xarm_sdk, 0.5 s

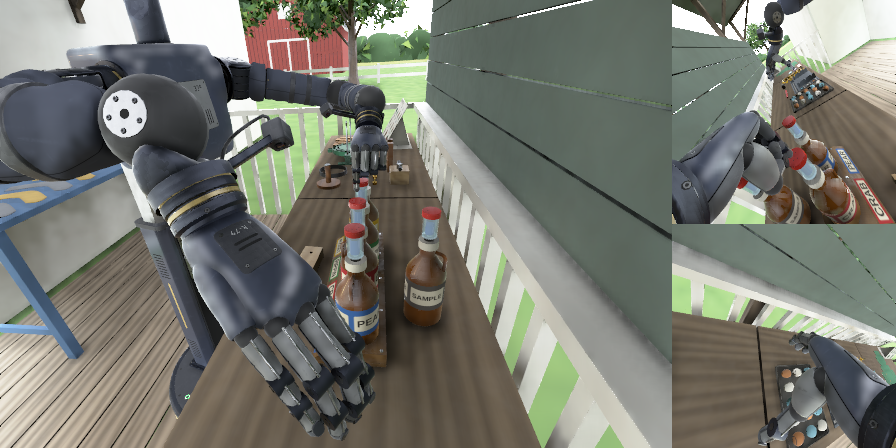R 631 -441 347, 0 0 -100, 95 -30 0, 96, tips 15 -26 115, 21 120 115, 4 120 116, -13 121 113, -28 116 93. L 538 -8 329, 2 -34 -94, -32 89 -33, 0, tips 21 -44 80, 18 -46 124, 6 -43 74, -10 -40 66, -22 -39 60. Base. Camera 753 -597 583, -37 80 -48, 92 39 -6
right.set_servo_cartesian([630.9, -440.8, 347.0, 179.9, -0.2, 72.5])
right.set_gripper_position(850)
right.move_thumb(14.7, -25.9, 115.0)
right.move_index(21.2, 120.1, 115.0)
right.move_middle(3.9, 120.2, 116.5)
right.move_ring(-12.6, 121.0, 112.9)
right.move_little(-28.1, 116.0, 93.3)
left.set_servo_cartesian([537.9, -8.4, 329.3, -160.5, -5.2, -162.0])
left.set_gripper_position(0)
left.move_thumb(20.8, -43.9, 80.4)
left.move_index(17.6, -45.9, 123.8)
left.move_middle(6.3, -43.4, 74.2)
left.move_ring(-9.6, -40.0, 66.5)
left.move_little(-21.9, -38.9, 59.6)
base.move(0.0, 0.0, 0.0)

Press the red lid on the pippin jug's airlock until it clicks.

right.set_servo_cartesian([630.7, -440.5, 347.0, 179.9, -0.2, 72.5])
right.move_thumb(14.7, -26.1, 114.9)
right.move_middle(3.9, 120.2, 116.4)
right.move_ring(-12.6, 121.2, 112.9)
right.move_little(-28.3, 117.4, 92.5)
left.set_servo_cartesian([521.4, 55.7, 337.9, -160.5, -5.2, -179.4])
left.move_thumb(20.6, -44.3, 79.9)
left.move_index(17.1, -48.0, 124.6)
left.move_middle(6.3, -43.3, 74.1)
left.move_ring(-9.6, -40.0, 66.4)
left.move_little(-22.0, -38.4, 59.6)
